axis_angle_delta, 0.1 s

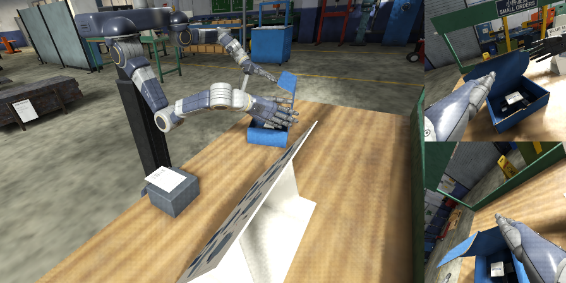R 637 -148 211, 8 97 -22, 90 -17 -41, 28, tips 55 104 74, 26 141 100, 4 154 102, -17 145 97, -39 121 88. L 513 101 177, 13 -43 -89, -98 9 -19, 28, tips 56 -104 74, 26 -141 100, 4 -152 105, -18 -144 98, -39 -120 89. Base. Camera 743 -905 521, -37 77 -53, 92 38 -8

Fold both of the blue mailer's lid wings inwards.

right position: 0.0 0.0 0.0; index: 0.1 0.2 -0.3; middle: 0.0 0.0 0.0; ring: 0.0 0.0 0.0; little: 0.0 0.2 -0.3
left position: -0.1 1.4 1.4; rotation: -0.82 0.47 0.32 14.3; gripper: 2.7; thumb: 0.1 0.0 -0.1; index: 0.0 -0.2 -0.4; middle: 0.0 -0.2 -0.3; ring: 0.0 0.0 0.0; little: 0.0 -0.2 -0.3
base: 0.0 0.0 0.0
